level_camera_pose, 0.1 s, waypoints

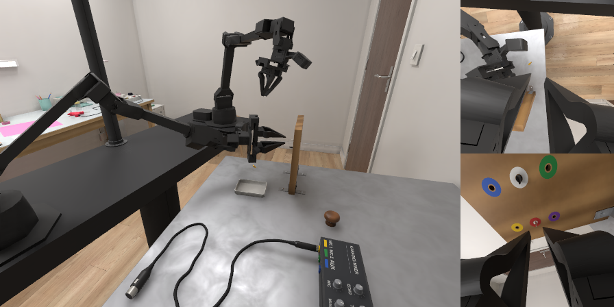R 154 256 656, 100 3 5, -4 100 3, 18. L 117 132 774, -25 97 -3, 60 18 78, 20. Camera 1188, -1 42 91, 100 3 0
R538564414600503505496600503018 L529533443475597497560518578020

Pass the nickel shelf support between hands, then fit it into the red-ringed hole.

R531563416600504505496600502018 L529533443475597499560516578020
